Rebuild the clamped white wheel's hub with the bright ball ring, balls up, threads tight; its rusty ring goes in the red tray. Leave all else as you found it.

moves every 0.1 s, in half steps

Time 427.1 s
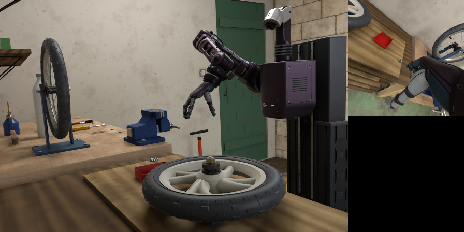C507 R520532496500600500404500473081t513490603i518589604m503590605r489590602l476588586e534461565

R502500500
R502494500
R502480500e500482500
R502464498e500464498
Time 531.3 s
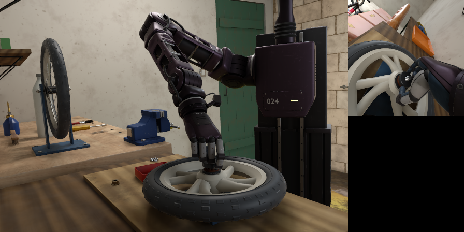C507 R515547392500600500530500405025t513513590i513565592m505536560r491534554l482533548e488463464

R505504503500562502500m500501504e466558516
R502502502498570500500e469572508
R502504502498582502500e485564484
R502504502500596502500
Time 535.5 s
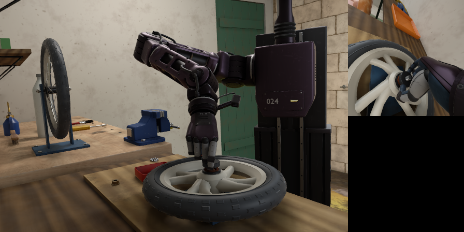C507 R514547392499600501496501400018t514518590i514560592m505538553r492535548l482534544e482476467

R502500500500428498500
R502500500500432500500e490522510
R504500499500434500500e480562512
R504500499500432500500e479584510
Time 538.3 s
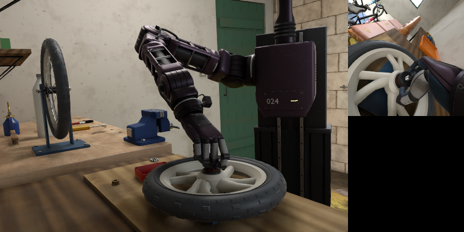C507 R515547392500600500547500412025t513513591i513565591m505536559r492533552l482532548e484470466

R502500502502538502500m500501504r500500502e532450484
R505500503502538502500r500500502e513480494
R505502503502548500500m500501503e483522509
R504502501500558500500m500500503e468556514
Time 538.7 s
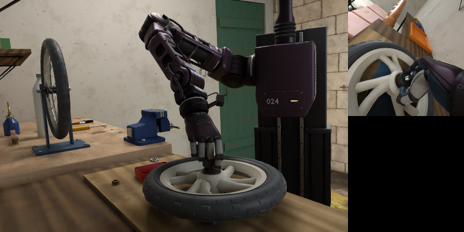C507 R515547392501600501518501402025t513514591i513565591m505537561r492533554l482533549e487465465

R502502500498566502500e467570510
R502502500499580504500e482566489
R502500500498596502500
R502500500500602502500e528506440
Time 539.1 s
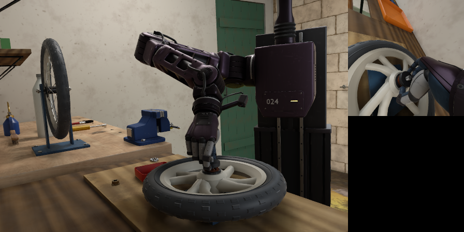C507 R515547392501600500470501405024t513514591i513565591m505537563r492533554l482533549e484477462

R502500502500604502500e553474423
R502498502500606502500m501500499e578444417
R502498502501604504500e601432417
R502496502503606504500e606442424
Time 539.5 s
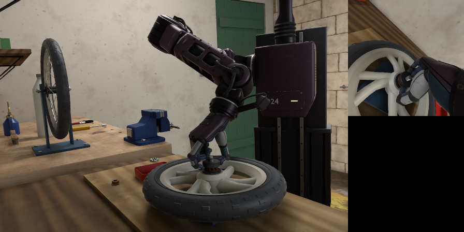C507 R514547392501600500409501459025t513514591i513565591m506537563r492533554l482533549e499467446

R502496502502608502500m500499498e592470436
R504496501500606502500e578490447
R504498501500602502500e573500452
R506498499502570502500t501500500e551502468
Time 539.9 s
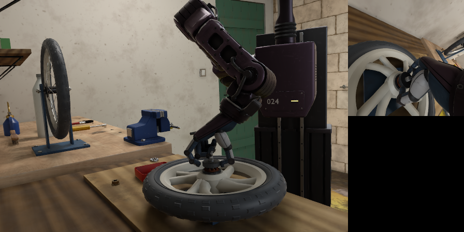C507 R514547392500600499406500534024t513514591i513565591m506536562r492533554l482533549e516463435

R506498499502530500500
hold
Rm499500499
Ri500497500m499500500r500500501l500500501
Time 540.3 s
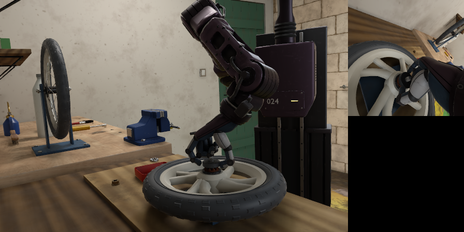C507 R514547392500600500411500546025t513513591i513565591m505537562r492533554l482533549e518463433

Ri501495500
R504498501500498500500m500500501
R502500502500496500500i501495500
R502500500t500503499i500498499
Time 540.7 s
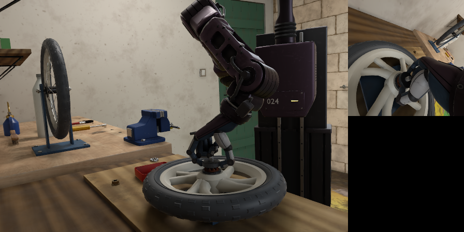C507 R515547392500600500410500544022t514514591i514560591m505537562r492533555l482532550e518463433

R502500500500498500500t500506499i500496499m500500497r500500498l501500498
R504498499500494500500t500505499i500498499
R502498500500464502500i500496499r500500497
R500498500500424502500t500504499i501495498m500500497l501500498
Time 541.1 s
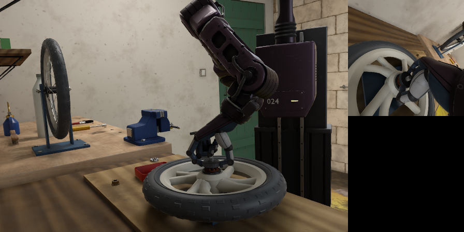C507 R515547392499600500404500527020t514516590i514560591m505537560r492533553l483533548e518462434

R500498500502402500500t500505499i501494498r500500498e460478538
R500500500502398500500t499506499m501500497r500500498l500500498e432496549
R500500500500398500500t499506498i501493497m501500497r500500498l500500498e421508557
R502500500500396498500r500500498e405532568
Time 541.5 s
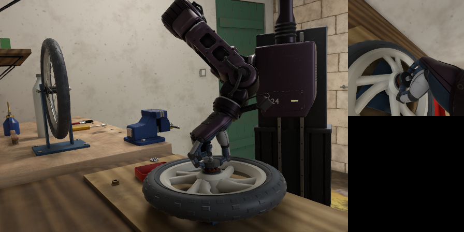C507 R515547392500600500412500453019t514517591i514560591m506537556r492533550l483533546e506460444

R504500499500396498500m500500498r500500498l500501498e389562581
R502500500500398498500m500500498e394580588
R502500500498398500500e415576589
R502498500498398500500m500501498r499501499l500501499
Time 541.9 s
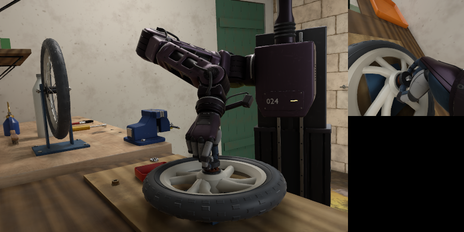C507 R515547392500600501459500409019t514517590i514560591m506537554r492533549l482533544e485474461

R502500500500408500500
R502500500500418498500
R502500500500426498500e495494517
R502498500500430500500r500501499l500501499e490520512
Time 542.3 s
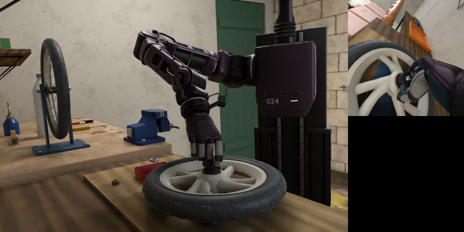C507 R515547392500600500527501404019t514518590i514560591m506538553r491534548l482534544e482474468

R502498500500434500500e482556511
R502498500500434500500t500503499i501494499r500501499e481574508
R502500500500424500500r500501500
R502500500500410500500t499504499i501493498
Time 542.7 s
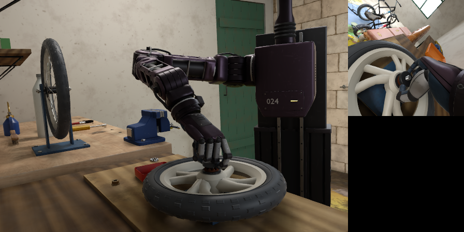C507 R515547392499600501572501430019t514518590i514561591m506538553r492535547l482535543e479487469

R504500501500400500500t499505498i502492497r500501500
R504500501500398500500e527528438
R504500501500408498500t499508498i501489497
R504498501500426500500i501489497e532504443
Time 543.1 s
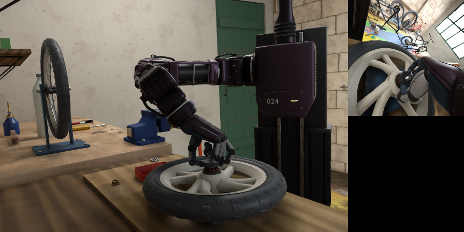C507 R515547392500600500599500485019t514518590i514560591m506538553r492536547l482535543e484495457

R505500503500438502500e535478447
R504500501500448502500e538452452
R502496500500470502500t500506498i501493498e527458471
R502494500500490502500
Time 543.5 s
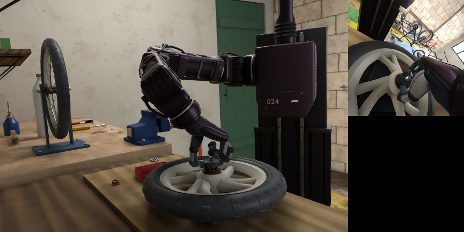C507 R515546392500600500598500521019t513517591i514560592m506538553r492536547l482535543e490488448

R502492502t500504498i501494498
R502494502t500503499i501494498
Rm500499501r500500501l500499501
Ri501494498
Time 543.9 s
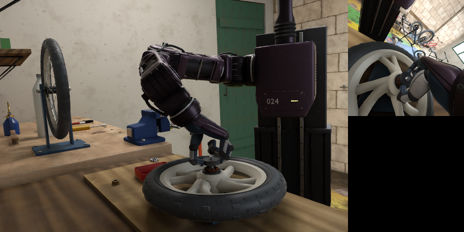C507 R515546392500600500598500521019t513517591i514560592m506537553r492536548l481535543e490487448

Rm500499502
hold
R502496502
R502492502e502488500
R502486500500504500500e502482502
R504478499498518500500
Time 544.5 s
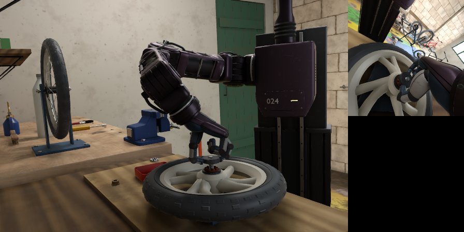C507 R515545392500600500598500521019t513517591i514560592m506537555r492536548l481534544e491485448

R502472502500532500500r500499501
R502464502500538500500t500504499i501493498
R499462506500538500500t500505498i501492497m500501499r500500499
R485462517500534500500t500506498l501501499e478470549
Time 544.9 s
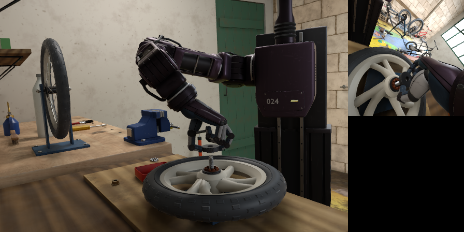C507 R515539392500600500600500498019t513517591i514560592m506537555r492535549l481534544e487481455

R467468532500530500500t501507498i502491497m500500498e473476562
R450480550500530498500t501508497i502490496m500500499e463496578
R436492562500530500500e460510593
R427496570500530500500e465512596
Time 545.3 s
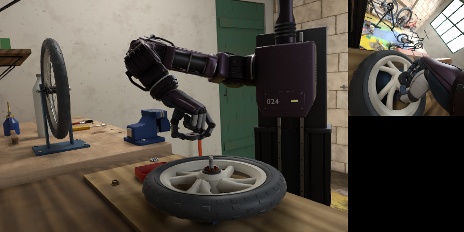C507 R504534402500600500596500472019t514517590i514560591m506538553r492536547l482535543e480479471

R427498570500530500500t500508498i501491497e474506594
R428498572500530500500
R429498570500528500500
R427498570502530500500
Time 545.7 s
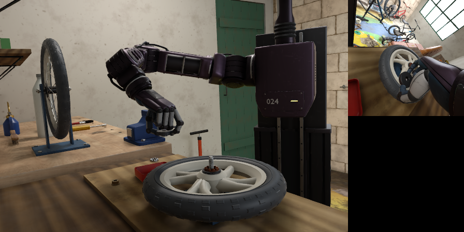C507 R488533417500600499588499452019t514517591i514560592m506538553r492536547l482535543e475481491

R427502570502530502500
R429510570502530502500
R433524565500530500500e504524568
R440544560500528500500
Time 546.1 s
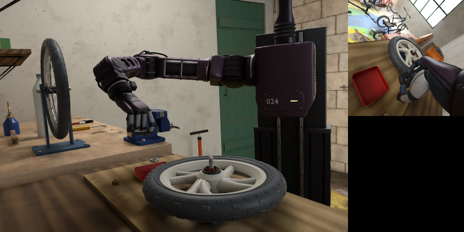C507 R473536432501600500574499433019t513517591i514560592m506538553r492536547l482535543e475487507

R443560553500530502500
R450570548502530502500
R452574547502530502500
R453574545500530500500
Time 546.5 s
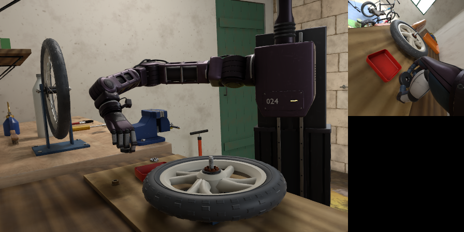C507 R461551442500600500558500419019t513517591i514560592m506538553r492536547l482535543e476493516

R457568542500530500500
R462558537500530502500
R471546530500526502500
R481532520500514502500
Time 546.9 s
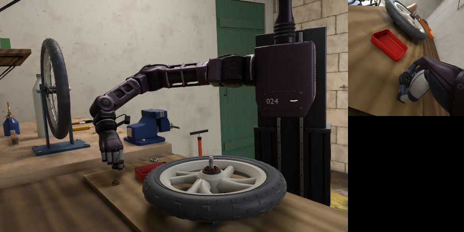C507 R453563450500600500541500409019t513517591i514560592m506538553r492536547l482535543e478497520

R488522512
R495512505
R500506500
hold
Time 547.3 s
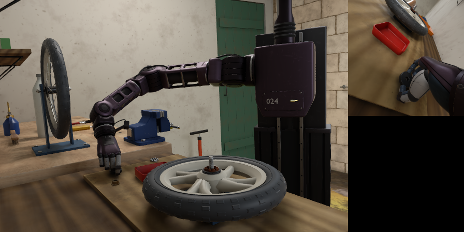C507 R450567452500600500538500407019t513517591i514560592m506538553r492536547l482535543e478498520

hold
R502500500500502500500t500505499i501493498
Rt500501500i500498500
R502496500500502500500t500498500i500501500
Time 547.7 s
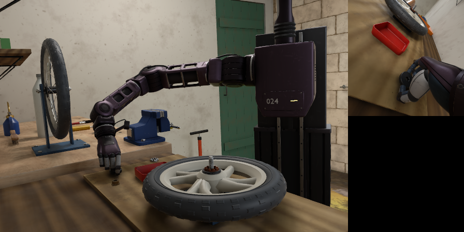C507 R450567452500600500537500407020t513517591i514560592m506538553r492536547l482535543e478498520

R502490500t500496500i500503500
R502482500i500503500
R504472497
R516464487500504500500i500502500m500499503r500499502l500499501
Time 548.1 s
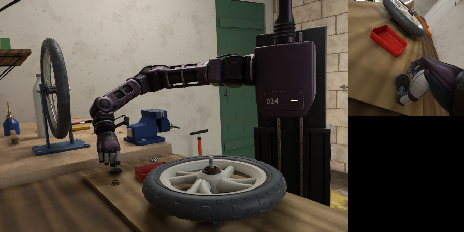C507 R450563452500600500536500407025t513513591i514564592m506538553r492536547l482535543e478497521

R530456474500506500500m500500505r500499503l500498505
R542444462500506500500t500501500m500500505l500499504
R549436457500506500500m500500505r500499505l500499502
R552430452500506500500m500499504l500500501
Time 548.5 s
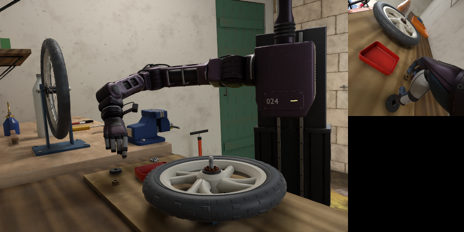C507 R459551444500600500532500405024t513514591i514565592m506537560r492534552l482533547e479497524

R554428450500506500500m500499503r500499504l500500501
R555428447500506500500
R559434446500506500500m500500501l500500501
R565448441500506498500l501499503
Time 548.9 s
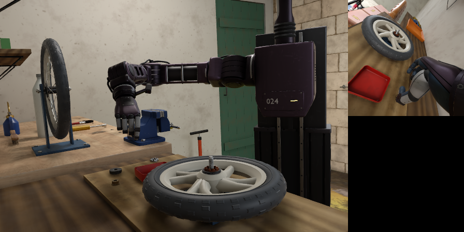C507 R471536433499600500527500404024t513514591i514565592m506536562r492533555l482533548e478493520

R569466435500506498500
R575484431500508500500l500500501
R577494429500508500500
R577498429500506498500
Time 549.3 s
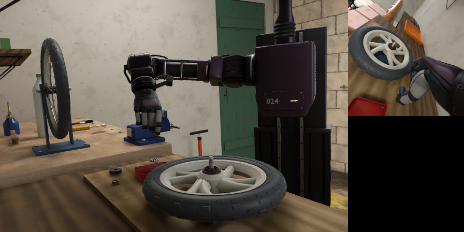C507 R484533420499600501523501403024t513514591i514565592m506536562r492533555l482533550e475488508

R577500429500506498500e495470428
R577500431498506500500l500500501e501468418
R577498431498506500500e505470418
R575500433500508500500e511478413
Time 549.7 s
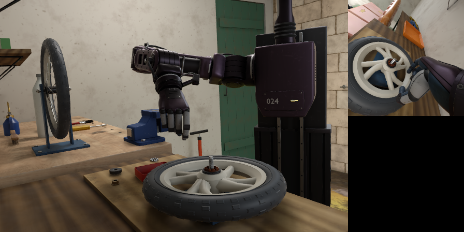C507 R502533403500600501518501402024t513514591i514565592m506536562r492533555l482533550e475482491

R570502436500508500500e515480416
R559510446498506500500e516486430
R547518457498506500500
R528522477
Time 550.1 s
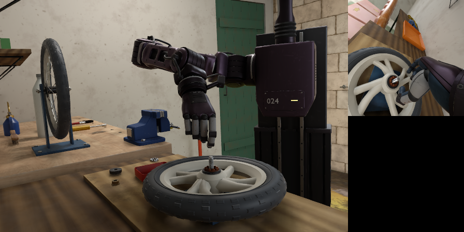C507 R513535393499600501514501401024t513514591i514565592m506536562r492533555l482533550e478479474

R514520489
R506512499
hold
R502500500
R502500500
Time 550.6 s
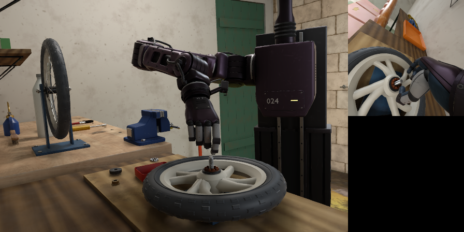C507 R514539392500600500513500401024t513514591i514565592m506536562r492533555l482533550e479480472

hold
hold
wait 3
R502512502t500501499i500498499
R502524502t500504499i500495499m500500499r500501499l501500499
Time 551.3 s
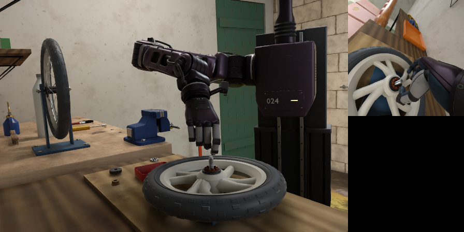C507 R514539392500600500513500401024t513514591i514565592m506536562r492533555l482533550e479481472

R502532502t500501499i500498499m499500500r500501500l501500500
R504534501t500504499i500496499m500500499r500500499l500500499
R504528499t500499500i500499500m500500501r500500501
R504518499t500503500i500496500m500500499r500500499l500500499
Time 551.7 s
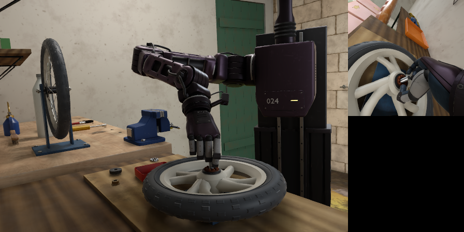C507 R514546392500600500513500401018t513518590i514560591m505536561r492534554l482533550e478484471

R502510502t500499501i499502501m500500501r500500501l500500501
R504506501500500500500m500500502
R504500501l500500501
Ri500501500
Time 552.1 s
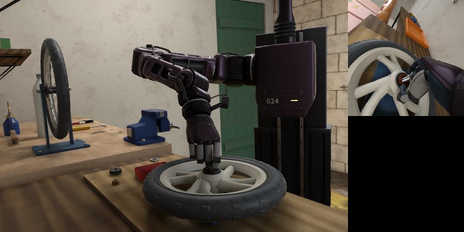C507 R514548392500600500513500401019t513517591i514561591m505536562r492534555l482533550e478485471

Rt501505500i501495500
hold
Ri501495500
Ri499500500
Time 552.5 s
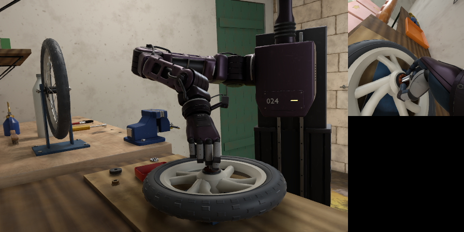C507 R514547392500600500513500401014t514520591i514558592m505536563r492534555l482533550e478485471

Rt500500499i500498499m500500499l500500499
Rt500502498i501495498m500500498r500500498l500500498
Rt500503498m500500497l501500498
R502494502t500505498i501494498m500500497r500500497l501500498
R504488501500502500500t500505499m500500497l501500498
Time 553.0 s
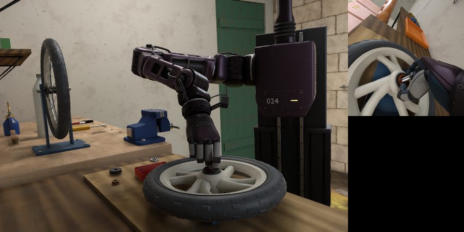C507 R514547392500600500513500401014t514520590i514558591m505537561r492534553l482533548e478485471

R504480501500516500500r500500498
R502472502500530502500t500504499m500500497r500500498l500500498e505484495
R502462500498536502500t500502499i501496499r500500498l500500498e507474495
R500454502498536500500i500497499m500500498
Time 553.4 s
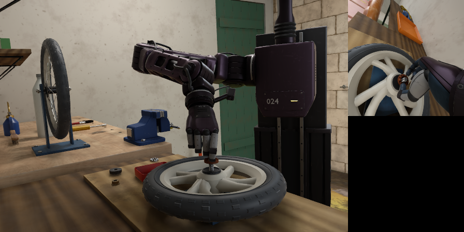C507 R515542392500600500495500400014t514520591i514557591m505537557r492534551l482533546e479482470

R492454514500528500500r499501499l500501499
R483460530502516500500l500501500
R469474550500512500500
R458486569500510500500m500500501
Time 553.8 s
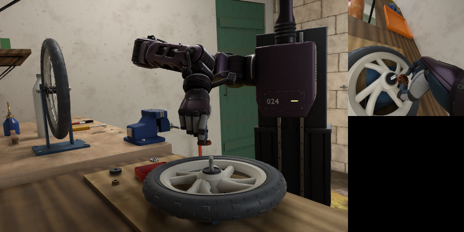C507 R510534398500600500480500402014t514520591i514557592m505537556r491534550l482534545e478478477

R451496578500510500500r500500501
R448498581502510502500
R448500581502510502500t500503499i501496499r500501500e492522603
R448500583502510500500t500503498i501495498m500501499r500501499e501528606
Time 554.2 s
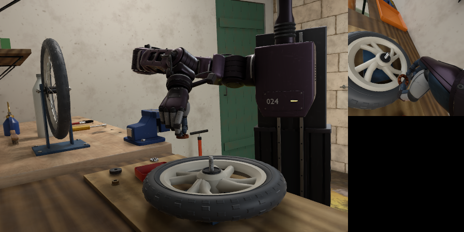C507 R501533413500600500473500404014t514520591i514557592m505537557r491534551l482534545e475483498

R448500583500512500500t500504498m500501498r500501498l500500499e508536608
R448502581500512500500i501494498l500501498
R449512576502510500500m500500498r500501498
R454530571502510502500m500500498
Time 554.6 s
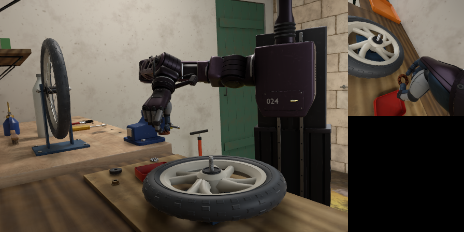C507 R487534432500600499465499406014t514520591i514557592m505538555r492535548l482535544e478492520

R467554551502510502500l500500499
R481572530502512500500r500500499
R490574514500512500500t499502499i500496499r500499500l500499500
R497562507500510502500i500497499m500500502r500499501l501499502
